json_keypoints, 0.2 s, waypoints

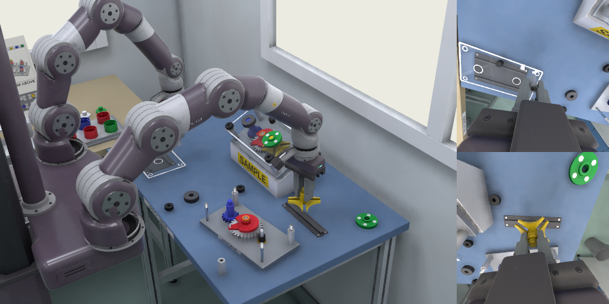R 572 -190 88, 1 0 -100, 22 -97 0, 21. L 414 239 117, 1 -1 -100, 16 -99 1, 17. Base. Camera -182 -1152 998, 41 74 -54, 86 -51 -4
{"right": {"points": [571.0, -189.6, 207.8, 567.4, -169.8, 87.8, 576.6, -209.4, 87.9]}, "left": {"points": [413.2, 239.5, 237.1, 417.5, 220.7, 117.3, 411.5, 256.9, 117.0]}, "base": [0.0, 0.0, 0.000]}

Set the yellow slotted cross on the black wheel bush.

{"right": {"points": [572.3, -189.9, 206.9, 570.8, -180.2, 86.9, 575.3, -199.7, 87.0]}, "left": {"points": [414.8, 239.1, 236.7, 417.4, 228.6, 116.8, 414.2, 248.3, 116.6]}, "base": [-44.0, 0.1, 0.000]}
